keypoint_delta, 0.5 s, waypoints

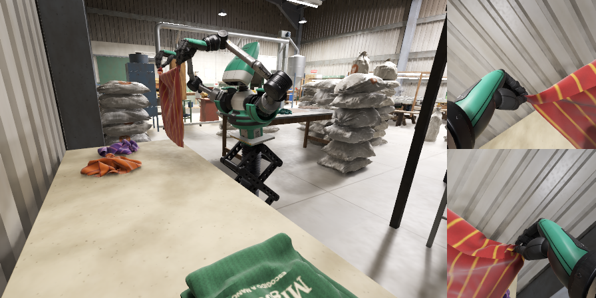R -371 -84 1355, -47 81 -35, -65 -58 -48, 0, tips 16 39 125, 21 52 126, 4 48 126, -13 47 121, -28 49 109. L -196 -85 1035, -53 82 -21, 76 57 30, 0, tips 14 -44 124, 22 -52 126, 4 -43 124, -13 -47 122, -28 -49 109. Base. Camera 1268, 0 29 96, 100 -1 0

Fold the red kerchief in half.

R501500497499500501499500501t504540478i498479489m501487494r500500500l500500500 L501501498499499500499499500t506464479i497524488m502507496l500500500 B518618500
